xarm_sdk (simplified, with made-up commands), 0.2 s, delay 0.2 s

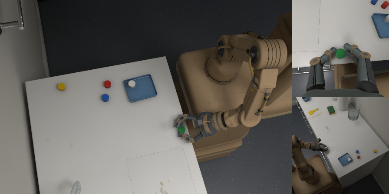R 263 187 20, 75 -16 -64, -5 -98 19, 17, tips 0 -16 122, 10 14 122, -10 16 123. Camera 539 460 1090, -16 -35 -92, -97 24 8
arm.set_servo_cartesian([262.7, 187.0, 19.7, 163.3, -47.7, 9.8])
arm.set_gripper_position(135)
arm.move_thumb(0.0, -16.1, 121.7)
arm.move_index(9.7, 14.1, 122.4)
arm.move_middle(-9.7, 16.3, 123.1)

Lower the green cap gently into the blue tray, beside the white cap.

arm.set_servo_cartesian([263.6, 185.9, 28.7, 163.3, -47.7, 9.8])
arm.set_gripper_position(13)
arm.move_thumb(0.0, -14.2, 121.1)
arm.move_index(9.7, 13.8, 122.2)
arm.move_middle(-9.7, 12.9, 122.3)
